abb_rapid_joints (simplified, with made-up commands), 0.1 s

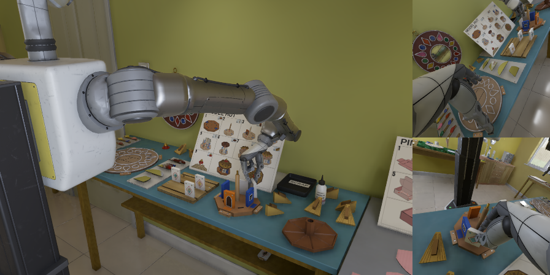R joints 75 39 -123 36 -26 91 50, 611 -311 94, -23 -19 -96, -63 78 0, 0, tips 17 42 134, 17 62 135, 7 48 68, -11 46 60. L joints 98 101 -134 130 58 -14 29, 498 403 222, 0 0 -100, -82 57 0, 104, tips 9 10 133, 25 -112 135, 6 -113 135, -11 -113 131. Torso joints 774. Base. Camera -396 -705 650, 81 48 -33, 50 -86 -3
T_ROB_R: MoveAbsJ [74.6,39.1,-123.2,35.8,-26.4,91.1,49.9], v10, fine, tool0;
T_ROB_R: g_MoveTo 0.0;
T_ROB_R: Set_thumb [17.2,42.0,133.9];
T_ROB_R: Set_index [17.3,62.2,135.1];
T_ROB_R: Set_middle [7.4,48.4,67.7];
T_ROB_R: Set_ring [-10.8,46.5,60.0];
T_ROB_L: MoveAbsJ [98.3,100.7,-133.8,129.8,57.7,-14.4,28.9], v10, fine, tool0;
T_ROB_L: g_MoveTo 103.7;
T_ROB_L: Set_thumb [8.8,10.0,133.1];
T_ROB_L: Set_index [24.9,-112.4,134.9];
T_ROB_L: Set_middle [6.5,-112.6,135.3];
T_ROB_L: Set_ring [-11.4,-113.2,131.3];
Set_torso [773.6];
Set_base [0.0,0.0,0.0];

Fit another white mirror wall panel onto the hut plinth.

T_ROB_R: MoveAbsJ [74.3,38.7,-123.1,34.9,-25.9,92.4,49.6], v40, fine, tool0;
T_ROB_R: Set_thumb [21.1,78.5,114.0];
T_ROB_R: Set_index [24.8,26.2,115.1];
T_ROB_R: Set_middle [7.4,48.4,67.6];
T_ROB_R: Set_ring [-10.8,45.7,60.1];
T_ROB_L: Set_thumb [8.8,9.9,133.1];
